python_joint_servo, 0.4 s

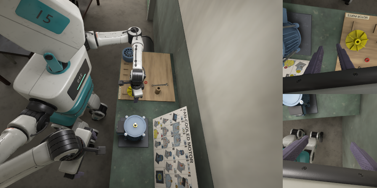R joints -3 123 36 115 -47 100 -139, 309 -315 357, 0 0 -100, 0 -100 0, 128. L joints 93 29 -87 106 93 -93 -75, 418 86 147, 1 0 -100, -47 88 -1, 40. Torso joints 372. Base. Camera 475 -338 1019, -2 47 -88, 97 22 9
right.servo_j([-0.059, 2.140, 0.620, 2.013, -0.816, 1.738, -2.429])
right.gripper.move(0.128)
left.servo_j([1.615, 0.508, -1.526, 1.855, 1.618, -1.619, -1.307])
left.gripper.move(0.040)
torso.move(0.372)
base.move(0.000, 0.000, 0.000)

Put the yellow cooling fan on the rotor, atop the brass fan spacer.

right.servo_j([-0.059, 2.140, 0.620, 2.014, -0.817, 1.737, -2.428])
left.servo_j([1.522, 0.772, -1.587, 2.033, 1.512, -1.542, -1.394])
